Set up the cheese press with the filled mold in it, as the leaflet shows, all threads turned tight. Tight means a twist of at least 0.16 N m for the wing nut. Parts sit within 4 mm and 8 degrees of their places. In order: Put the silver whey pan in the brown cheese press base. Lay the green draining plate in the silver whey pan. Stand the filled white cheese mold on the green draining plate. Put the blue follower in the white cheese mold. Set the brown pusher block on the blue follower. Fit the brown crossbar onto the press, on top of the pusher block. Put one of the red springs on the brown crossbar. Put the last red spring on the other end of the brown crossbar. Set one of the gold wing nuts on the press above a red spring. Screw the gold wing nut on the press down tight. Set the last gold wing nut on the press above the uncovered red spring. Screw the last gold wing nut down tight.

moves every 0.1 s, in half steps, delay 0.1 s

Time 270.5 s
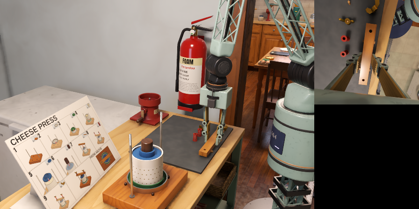C522 R566666563500600500588500453036e592466573

R500500500500500500490
R500500500500500500490
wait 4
R498492498
R494480494
R489458483
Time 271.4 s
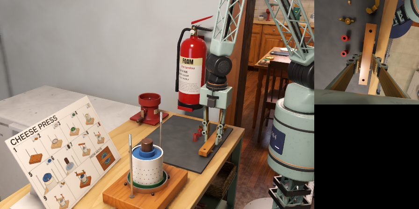C522 R566665563500600500588500453035e593466573

R479440471
R472430459
R462428448
R461428442
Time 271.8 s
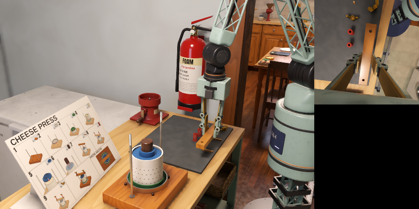C522 R561651556500600500588500453035e603459574

R459430440
R457432438498502502500
R457434438
R457436438
